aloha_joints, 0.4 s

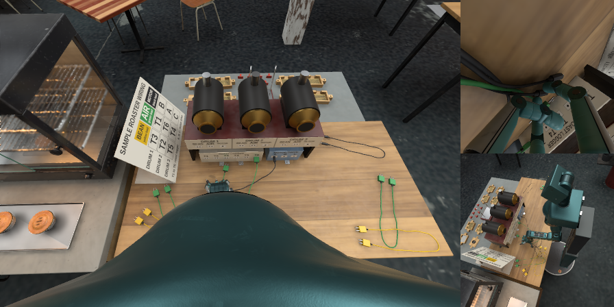R joints -6 -12 100 0 -87 -5, 405 41 8, 66 12 -74, 73 14 67, 29, tips 0 30 106, 17 10 152, -17 10 152. Torso joints 835. Base. Head -3 60. Camera 96 -3 852, 50 -2 -87, -5 -100 0
[-0.101, -0.204, 1.754, 0.002, -1.514, -0.085, 0.20, 0.000, 0.030, 0.106, 0.017, 0.010, 0.152, -0.017, 0.010, 0.152, 0.835, 0.000, 0.000, 0.000, -0.050, 1.052]

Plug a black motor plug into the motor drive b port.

[-0.101, -0.203, 1.750, 0.002, -1.512, -0.085, 0.04, 0.000, 0.029, 0.106, -0.004, -0.003, 0.139, 0.003, -0.002, 0.140, 0.834, 0.000, 0.000, 0.000, -0.049, 1.052]
